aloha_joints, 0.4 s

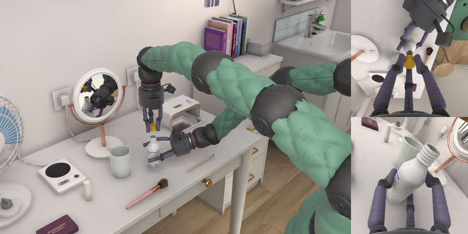R joints 5 78 21 46 95 50 -31, 740 74 54, 49 85 -21, 53 -9 85, 60. L joints -9 69 7 36 -21 72 138, 724 66 174, -1 0 -100, -86 -51 0, 26. Torso joints 251. Camera -81 726 787, 63 -60 -48, -69 -72 0
[-0.165, 1.209, 0.116, 0.636, -0.362, 1.262, 2.400, 0.26, 0.091, 1.363, 0.364, 0.811, 1.661, 0.876, -0.543, 0.59, 0.251]

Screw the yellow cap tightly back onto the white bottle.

[-0.152, 1.245, 0.129, 0.625, -0.369, 1.221, 2.402, 0.18, 0.092, 1.366, 0.364, 0.809, 1.661, 0.877, -0.541, 0.53, 0.251]
